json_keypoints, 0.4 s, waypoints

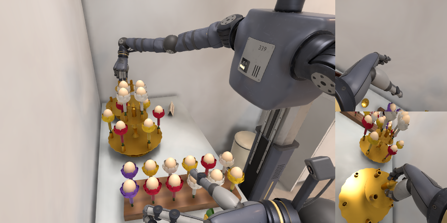R 508 -578 233, 0 1 -100, 35 94 1, 29, tips 15 25 124, 24 69 125, 6 69 125, -10 41 65, -21 39 59. L 480 323 407, 54 -83 -16, -84 -53 -10, 96, tips 15 12 123, 21 -106 124, 4 -106 125, -13 -107 122, -28 -104 102. Base. Camera 554 507 691, -24 -81 -53, -96 26 3
{"right": {"points": [508.3, -579.0, 353.2, 499.5, -600.8, 233.0, 516.7, -554.8, 233.5], "thumb": [14.9, 24.7, 124.1], "index": [23.8, 68.7, 125.4], "middle": [5.9, 68.7, 124.9], "ring": [-9.9, 40.9, 65.2], "little": [-21.0, 39.1, 59.4]}, "left": {"points": [414.8, 422.1, 425.3, 431.1, 292.1, 400.7, 528.6, 353.8, 412.5], "thumb": [15.0, 12.0, 123.1], "index": [21.1, -105.6, 124.2], "middle": [4.0, -106.2, 125.3], "ring": [-12.6, -106.9, 121.5], "little": [-28.1, -104.4, 102.2]}, "base": [0.0, 0.0, 0.000]}

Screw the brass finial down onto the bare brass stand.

{"right": {"points": [507.2, -580.3, 351.8, 498.1, -602.3, 231.7, 515.1, -557.4, 231.8], "thumb": [14.5, 25.4, 124.0], "middle": [5.9, 68.4, 124.8], "ring": [-10.1, 40.8, 65.1], "little": [-21.4, 39.6, 57.8]}, "left": {"points": [413.9, 421.4, 425.8, 430.0, 291.4, 401.2, 527.6, 353.1, 413.1]}, "base": [0.4, 0.0, 0.000]}
